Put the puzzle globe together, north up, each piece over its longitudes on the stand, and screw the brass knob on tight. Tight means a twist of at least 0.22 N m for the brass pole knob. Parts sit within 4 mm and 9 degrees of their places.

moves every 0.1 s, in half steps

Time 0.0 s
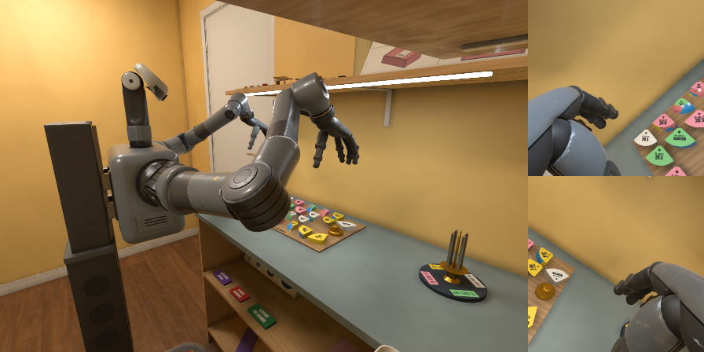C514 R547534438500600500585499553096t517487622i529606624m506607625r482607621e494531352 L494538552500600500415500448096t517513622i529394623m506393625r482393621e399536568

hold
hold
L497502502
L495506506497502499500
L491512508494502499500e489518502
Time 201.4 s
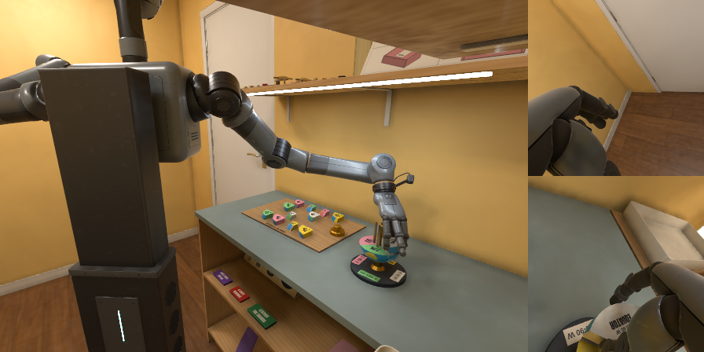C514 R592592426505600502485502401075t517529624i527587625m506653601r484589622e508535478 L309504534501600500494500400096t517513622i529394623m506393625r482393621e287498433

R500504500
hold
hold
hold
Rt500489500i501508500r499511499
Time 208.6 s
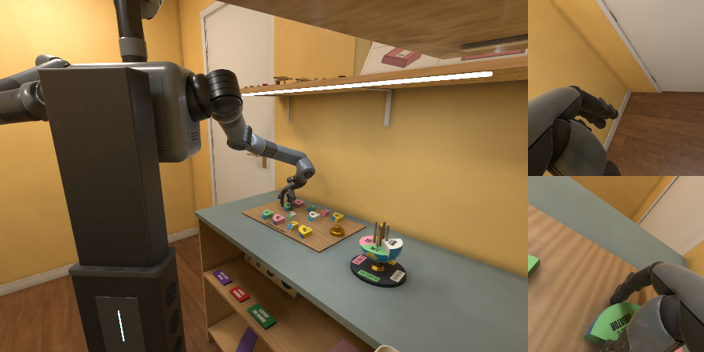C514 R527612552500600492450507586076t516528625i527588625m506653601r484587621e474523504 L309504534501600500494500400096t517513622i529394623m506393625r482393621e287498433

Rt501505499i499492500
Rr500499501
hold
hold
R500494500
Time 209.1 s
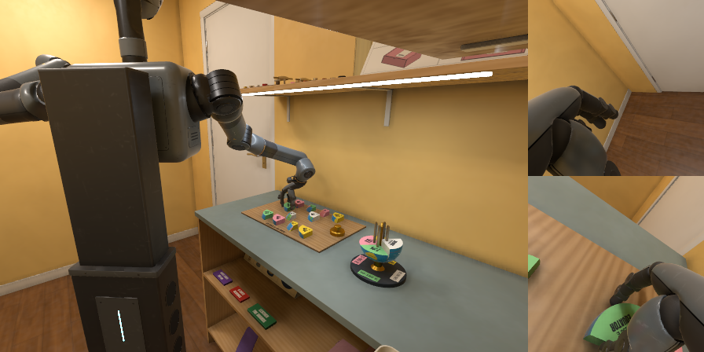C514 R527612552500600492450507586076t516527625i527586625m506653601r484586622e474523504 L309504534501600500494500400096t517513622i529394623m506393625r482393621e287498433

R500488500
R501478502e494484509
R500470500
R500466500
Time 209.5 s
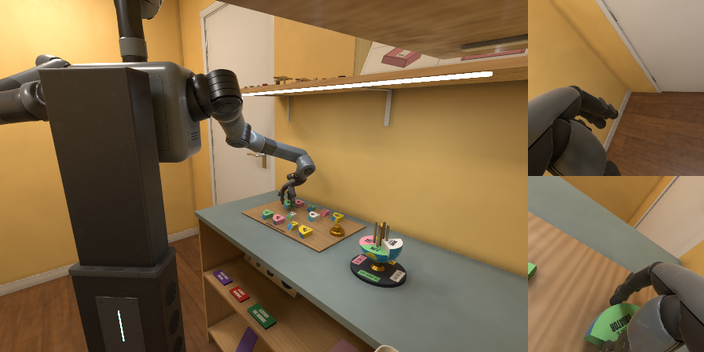C514 R527608552500600493450507586076t516527625i527586625m506653601r484586622e472520505 L309504534501600500494500400096t517513622i529394623m506393625r482393621e287498433

R498468501
R500476500
R502484499
R500492500
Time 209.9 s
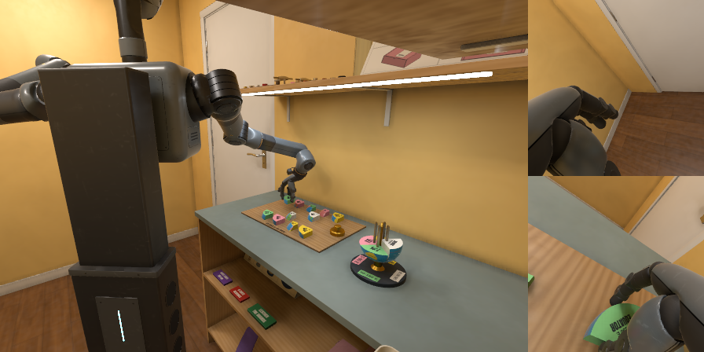C514 R527602552500600493450507586076t516527625i527586625m506653601r484586622e470518506 L309504534501600500494500400096t517513622i529394623m506393625r482393621e287498433

R500498500
hold
hold
Re499510496
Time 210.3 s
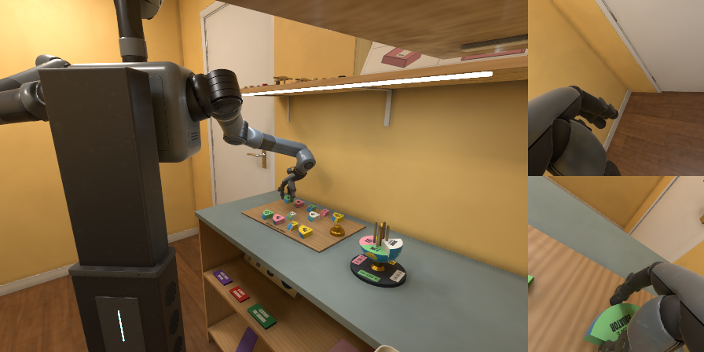C514 R527602552500600492450507586076t516527625i527586625m506653601r484586622e470518506 L309504534501600500494500400096t517513622i529394623m506393625r482393621e287498433

Re491530484
Re490546475
Re493550468
Re496550466
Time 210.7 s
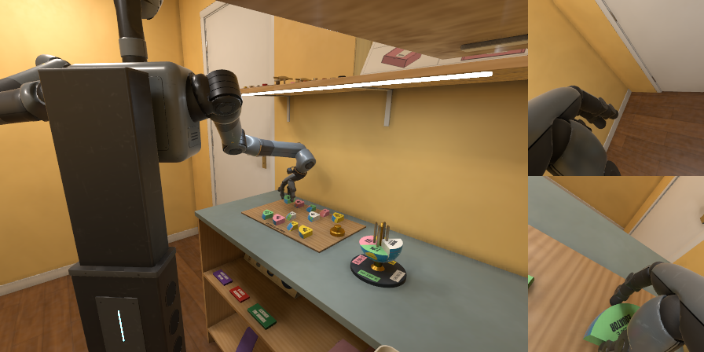C514 R527602552500600492450507586076t516527625i527586625m506653601r484586622e468526501 L309504534501600500494500400096t517513622i529394623m506393625r482393621e286498433

Re499548464
R500500500e504546463
R501498502503500501500e509544460
R500500500e512544458
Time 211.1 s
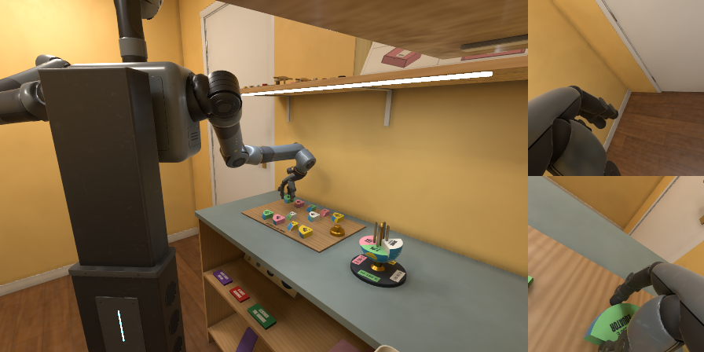C514 R527602552500600493450506586076t516527625i527586625m506653601r484586622e469537493 L309504534501600500494500400096t517513622i529394623m506393625r482393621e286498433

Re517540457
Re521538456
R500500500e524536454
Re530532452
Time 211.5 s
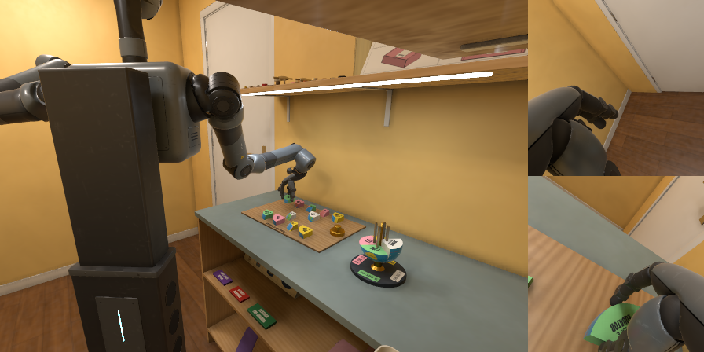C514 R527602552500600493450507586076t516527625i527586625m506653601r484586622e474545483 L309504534501600500494500400096t517513622i529394623m506393625r482393621e287498433

R500500500e535528452
R500500500e532522458
Re519512478
hold
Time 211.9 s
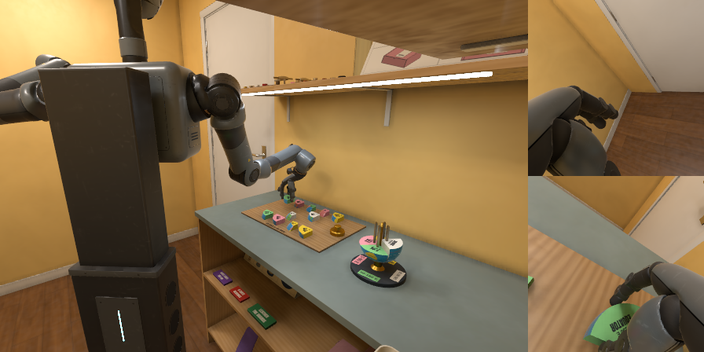C514 R527602552500600493450506586076t516527625i527586625m506653601r484586622e480550475 L309504534501600500494500400096t517513622i529394623m506393625r482393621e287498433

hold
R504494488500498500500
R511490470500494500500
R523482445500490500500
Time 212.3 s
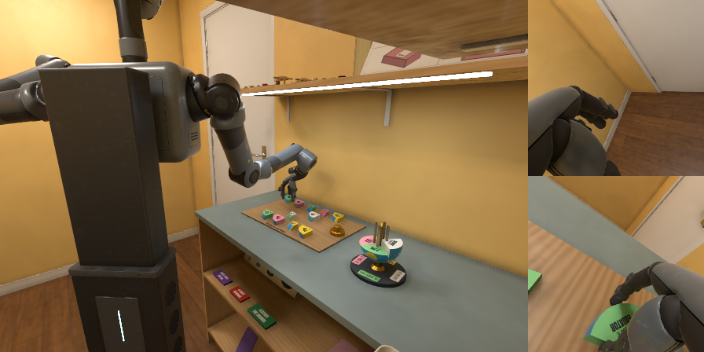C514 R528601548500600493447506585076t516527625i527586625m506653601r484586622e480550474 L309504535501600500494500400096t517513622i529394623m506393625r482393621e287498433

R533474421500486500500e527520447
R540468402500482500500e553524415
R544466387498480501500e559520406
R546464381499478503500e549510420
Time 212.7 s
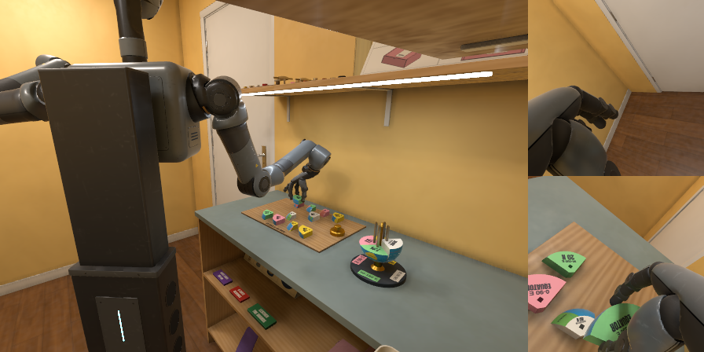C514 R537594526502600493436507577076t516527625i527586625m506653601r484586622e489555458 L309504534501600500494500400096t517513622i529394623m506393625r482393621e287498433

R548462382499478503500e551500416
R549460384498478501500e568488395
R548462382498478501500e577474379
R548462379498478501500e575456373
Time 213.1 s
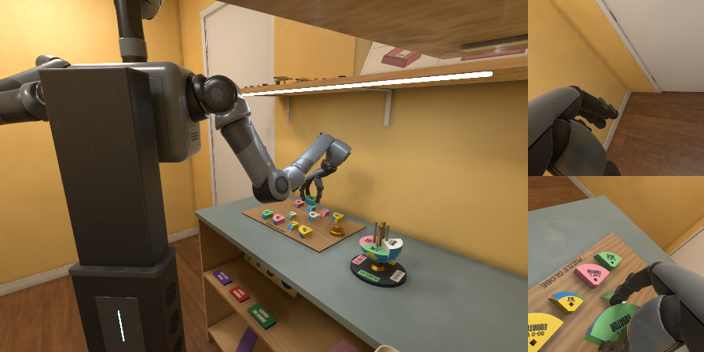C514 R548585500503600493424507565076t516527625i527586625m506653601r484586622e502553436 L309504535501600500494500400096t517513622i529394623m506393625r482393621e287498433

R549462381500478500500e570440376
R549462381500478500500e564424381
R548462382498480501500e555410389
R548462382499480503500e547398399
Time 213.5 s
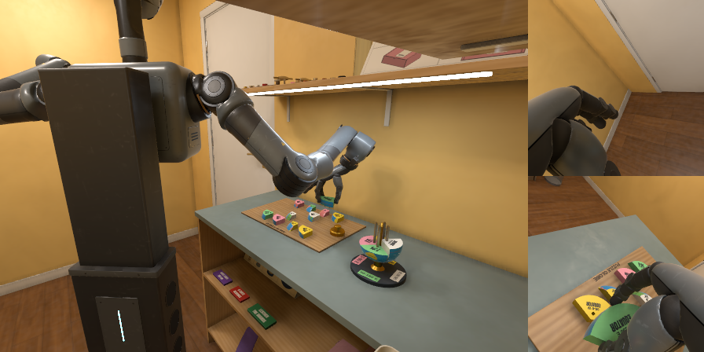C514 R559577474504600493415507552076t516527625i527586625m506653601r484586622e516537409 L309504534501600500494500400096t517513622i529394623m506393625r482393621e287498433

R546464383499478503500e539390412
R548468382500478500500e531386425
R548474382500478500500e519404446
R549482381500478500500e506438467
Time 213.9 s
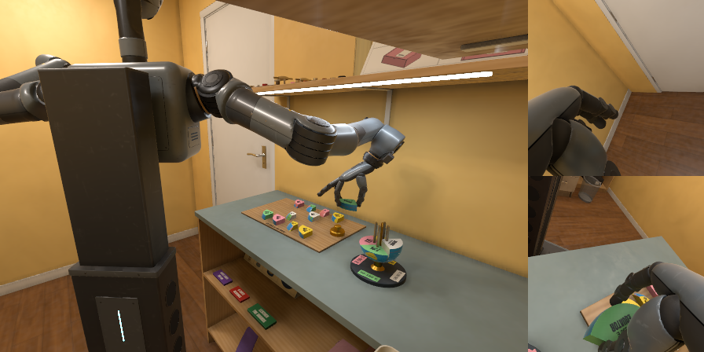C514 R570570448505600495407506536076t516527625i527586625m506653601r484586622e523514393 L309504534501600500494500400096t517513622i529394623m506393625r482393621e287498433

R548490382498480501500e501466480
R544498392497480499500e499478488
R540504402499482498500e503482493
R529508426499486498500e503490498
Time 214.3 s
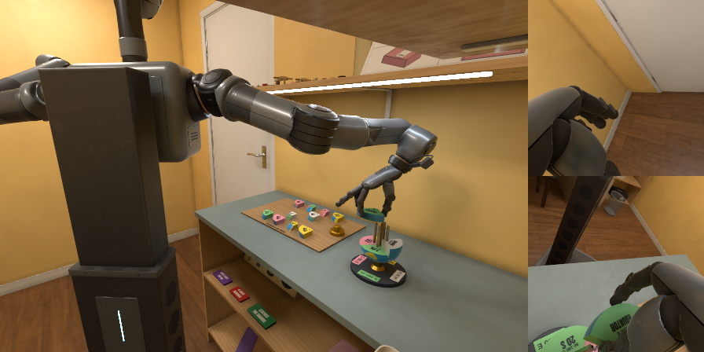C514 R579570425506600496403507523076t516527625i527586625m506653601r484586622e523507390 L309504534501600500494500400096t517513622i529394623m506393625r482393621e287498433

R519508450497492499500
R510506476497496499500
R504506492
R500504500
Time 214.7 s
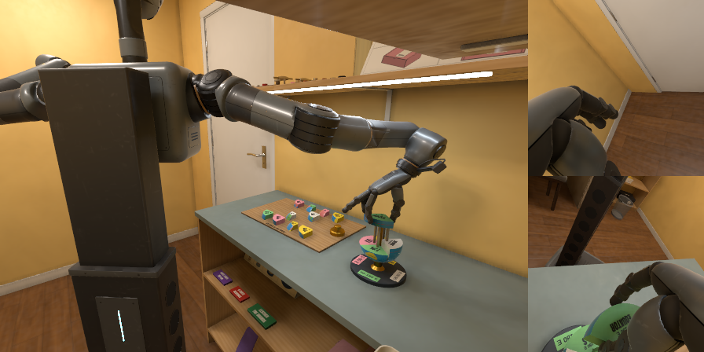C514 R581571420506600495402507520076t516527625i527586625m506653601r484586622e523507390 L309504534501600500494500400096t517513622i529394623m506393625r482393621e286498433

hold
hold
hold
R497504499
R497508499503500501500
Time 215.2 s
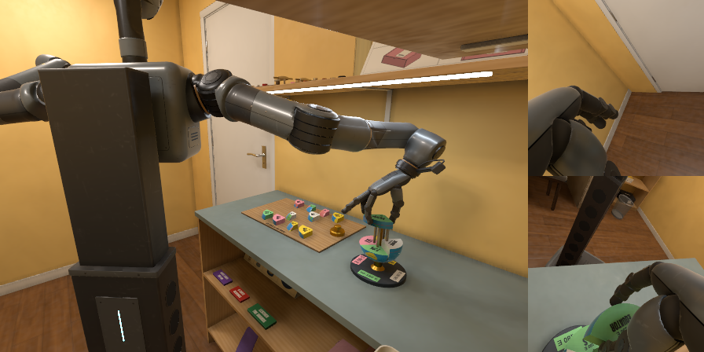C514 R581572420506600495402507520076t516527625i527586625m506653601r484586622e523507390 L309504534501600500494500400096t517513622i529394623m506393625r482393621e286498433

R497510499
R497512499503502501500
R497512499
R497510499502500499500
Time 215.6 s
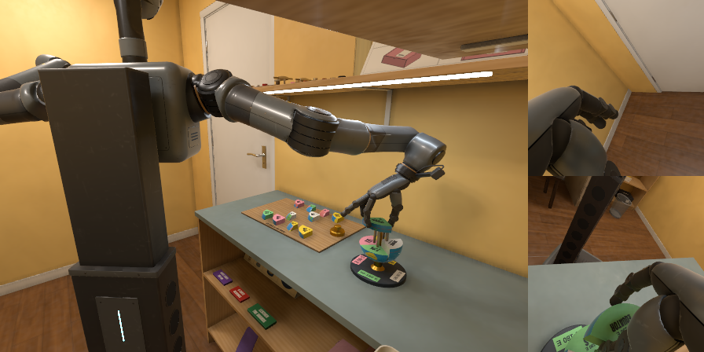C514 R580575420506600497402506521076t516527625i527586625m506653601r484586622e523509390 L309504534501600500494500400096t517513622i529394623m506393625r482393621e286498433

R500514500
R500522500
R500536500
R500546500500502500500
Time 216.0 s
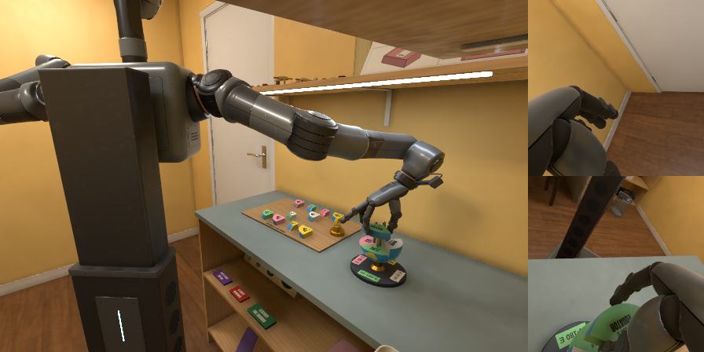C514 R580581420506600497402507521076t516527625i527586625m506653601r484586622e523511391 L309504534501600500494500400096t517513622i529394623m506393625r482393621e287498433

R500544500
R500534500
R500522500500498500500
R500512500500494500500
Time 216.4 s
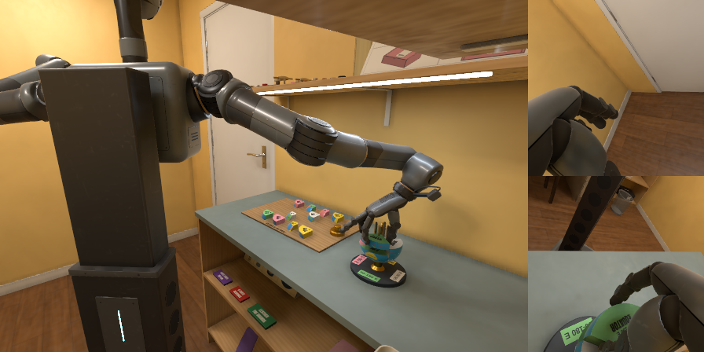C514 R580588420506600497402506521076t516527625i527586625m506653601r484586622e523514394 L309504534501600500494500400096t517513622i529394623m506393625r482393621e287498433

R502504499499492498500
R502500499499492498500
hold
hold
Rt501491500i501508500r499508500
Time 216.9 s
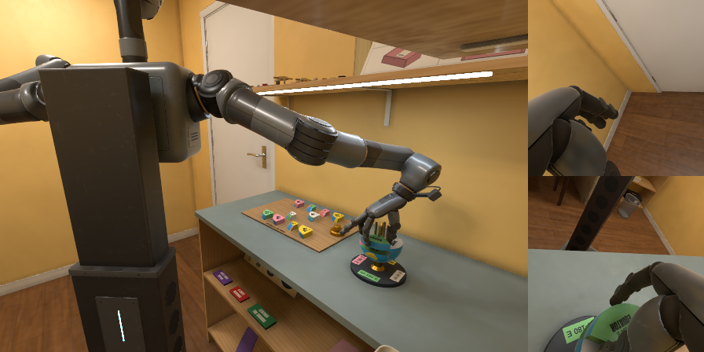C514 R581588420507600497402507516076t516527625i527586625m506653601r484586622e523514394 L309504534501600500494500400096t517513622i529394623m506393625r482393621e287498433

Rt502482499i501511499r499514499
Rt503480498i501513498r498517498
Rt500492499i501507499r499509499
Rt499504500i500501501r500500501
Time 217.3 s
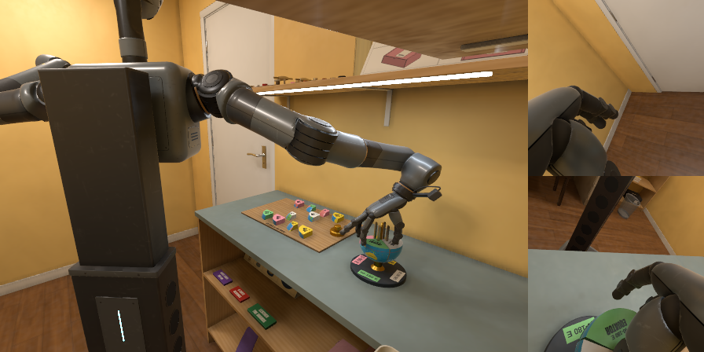C514 R581588420507600497402507516096t518510623i528599623m506653601r482603621e523514394 L309504534501600500494500400096t517513622i529394623m506393625r482393621e286498433

Rt499510501r500496501
Rt500509500i500497501r500496500
Rt500506500
hold
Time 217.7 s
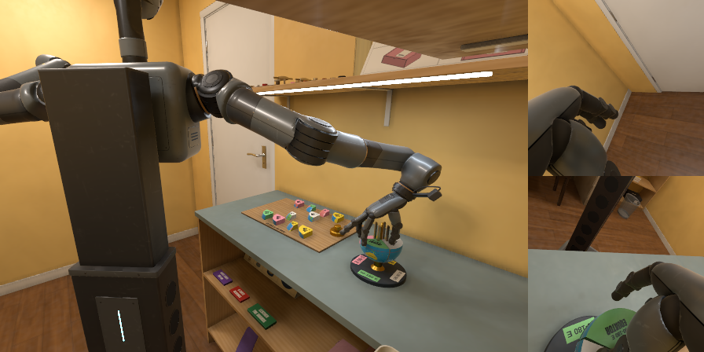C514 R581588420507600497402507516088t517520624i528596625m506653601r483598621e523514394 L309504534501600500494500400096t517513622i529394623m506393625r482393621e287498433

Rt500502500
hold
hold
R500490500
R500478500
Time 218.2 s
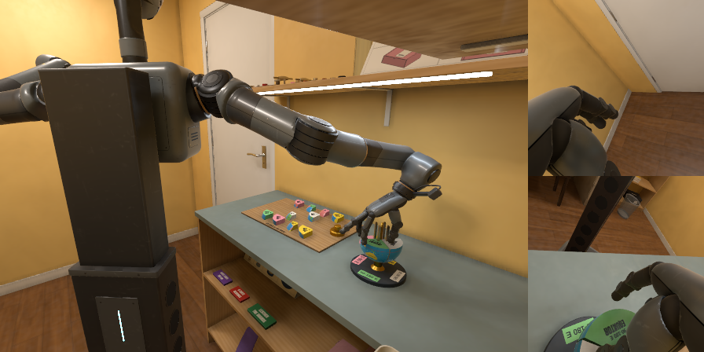C514 R581587420507600497402507516086t517522624i528596625m506653601r483598621e523514394 L309504534501600500494500400096t517513622i529394623m506393625r482393621e287498433

R500460500
R499444503
R494436512501504502500
R484438526501510502500e495478482
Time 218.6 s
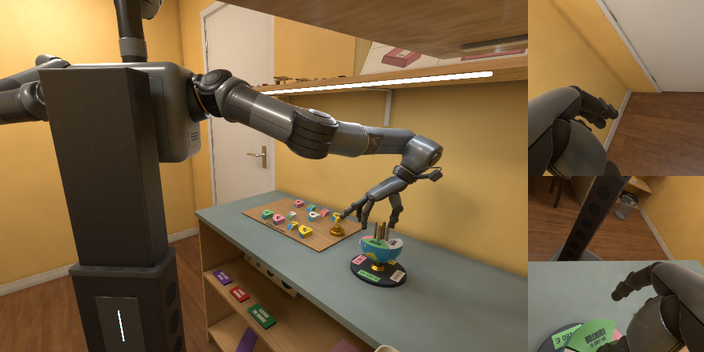C514 R580575422506600497402507518086t517522624i528596625m506653601r483598621e522510390 L309504534501600500494500400096t517513622i529394623m506393625r482393621e286498433

R472452551498520501500
R461468573498530501500
R450488593500538500500
R439506605500542500500
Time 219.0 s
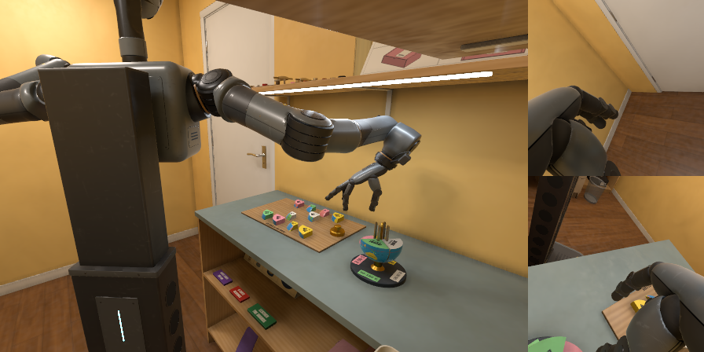C514 R570569439506600494409508541086t517522624i528596625m506653601r483598621e519510387 L309504534501600500494500400096t517513622i529394623m506393625r482393621e287498433

R438524608501542502500e484530499
R442540603501540502500
R446560598501538502500
R450576590501536502500
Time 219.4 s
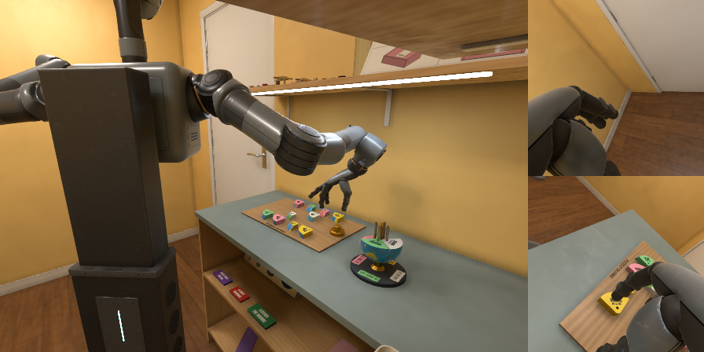C514 R557579461503600493426507566086t517522624i528596625m506653601r483598621e516518388 L309504534501600500494500400096t517513622i529394623m506393625r482393621e286498433

R451586587501536502500
R452586586503534501500
R457576578502530499500
R462566565502526499500
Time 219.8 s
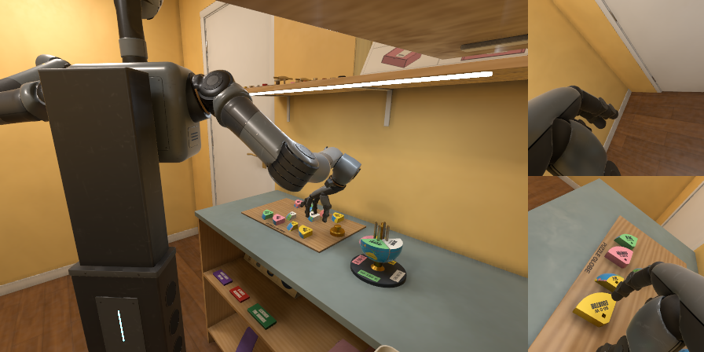C514 R547596479500600492444507583086t517522624i528596625m506653601r483598621e513528394 L309504534501600500494500400096t517513622i529394623m506393625r482393621e287498433

R473548545502518499500
R485530527502510499500
R494516512
R498506504500502500500
